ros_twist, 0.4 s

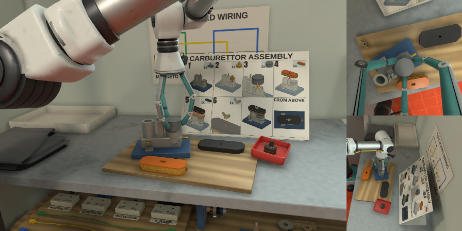R 428 -369 103, 0 0 -100, -78 -62 0, 43, tips 0 -27 199, 24 14 199, -24 15 199. Base. Camera -323 -539 370, 93 21 -31, 20 -98 -6

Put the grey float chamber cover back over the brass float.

twist: {linear: {x: 0.004, y: -0.005, z: 0.001}, angular: {x: 0.00, y: 0.00, z: 0.00}}
gripper: {position: 0.028}
thumb: {thumb_x: 0.000, thumb_y: 0.000, thumb_z: 0.000}
index: {index_x: 0.000, index_y: 0.000, index_z: 0.000}
middle: {middle_x: 0.000, middle_y: 0.000, middle_z: 0.000}
cmd_vel: {linear: {x: 0.000, y: 0.000}, angular: {z: 0.000}}
